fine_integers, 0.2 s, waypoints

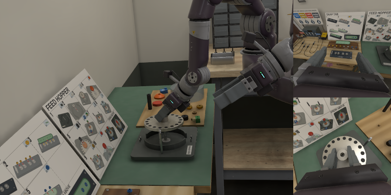R 456 -134 119, 51 -46 -73, -67 -74 -1, 33. L 400 350 338, 85 -15 -50, -29 -93 -23, 94. Base. Camera 699 1215 678, -13 -93 -33, -98 18 -10
45550,-13394,11933,25177,-9818,10027,3344,40049,34966,33793,-26164,5770,-15454,9400,0,0,0

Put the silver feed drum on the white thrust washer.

45443,-13350,10873,25175,-9804,10019,0,39976,34979,33814,-26142,5778,-15463,9400,9,17,0
